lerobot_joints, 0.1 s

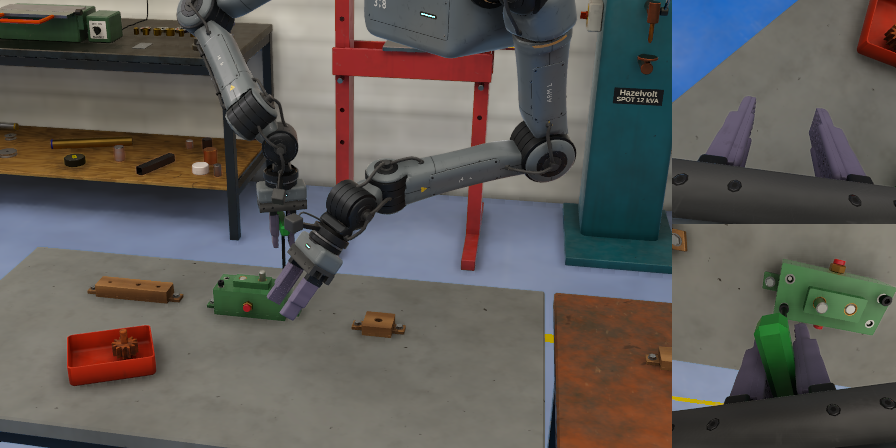R joints 53 47 -111 116 -53 -42 -96, 227 -207 160, 0 0 -100, 91 -41 0, 22. L joints -23 -6 -27 104 27 -41 162, 388 54 181, 62 -11 -77, -17 -99 0, 52. Torso joints 750. Base. Camera 1119 1274 971, -52 -75 -41, -82 57 0
{"right_j1.pos": 53.5, "right_j2.pos": 47.1, "right_j3.pos": -111.1, "right_j4.pos": 116.1, "right_j5.pos": -53.2, "right_j6.pos": -41.9, "right_j7.pos": -96.4, "right_grip.pos": 23, "left_j1.pos": -23.4, "left_j2.pos": -5.6, "left_j3.pos": -27.4, "left_j4.pos": 103.7, "left_j5.pos": 27.4, "left_j6.pos": -40.5, "left_j7.pos": 162.1, "left_grip.pos": 55, "t1.pos": 750.0, "forward.pos": 0.0, "left.pos": 0.0, "turn_left.pos": 0.0}

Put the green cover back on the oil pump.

{"right_j1.pos": 49.4, "right_j2.pos": 48.3, "right_j3.pos": -105.8, "right_j4.pos": 115.9, "right_j5.pos": -55.1, "right_j6.pos": -43.0, "right_j7.pos": -71.8, "right_grip.pos": 0, "left_j1.pos": -23.4, "left_j2.pos": -5.6, "left_j3.pos": -27.4, "left_j4.pos": 103.7, "left_j5.pos": 27.5, "left_j6.pos": -40.5, "left_j7.pos": 162.1, "left_grip.pos": 55, "t1.pos": 750.1, "forward.pos": -0.1, "left.pos": 0.0, "turn_left.pos": 0.0}
